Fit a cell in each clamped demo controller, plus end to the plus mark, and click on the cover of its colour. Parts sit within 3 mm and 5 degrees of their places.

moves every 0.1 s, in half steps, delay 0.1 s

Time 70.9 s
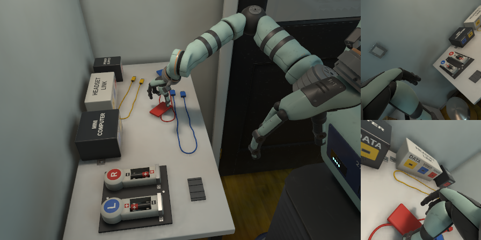C541 R478643444500600500420500560045t512500604i512578605m506537562e559581471 L538569318500600500599500514080t513510603i518411604m503410605e585549254

R504520498
R502528500i500493500
R502528500t500504500i500493500
R502520500t500504500i500494500
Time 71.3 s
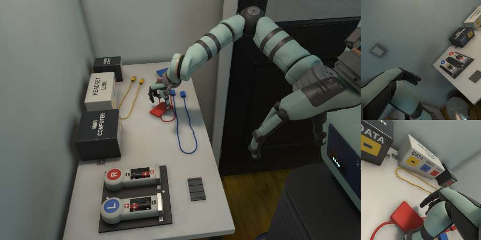C541 R478647444500600500420500560036t512505604i512572605m506537562e558582470 L538569318500600500599500514080t513510603i518411604m503410605e585549254

R504510498t500504500i500495500
R504502498t500504500i500495500
Rt500504500i500495500
Rt501502500i501498500
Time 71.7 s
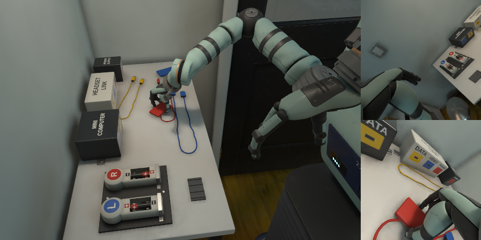C541 R478651444500600500420500560029t512509604i512565605m506537562e557583470 L538569318500600500599500514080t513510603i518411604m503410605e585549254

Rt501506500i501495500m500500499
Rt501510499i501491499m500500497
Rt501512499i501490499
Rt500512499i501489498m500500497
Ri501488498m500500497
hold
R502488498t501512499m500500497
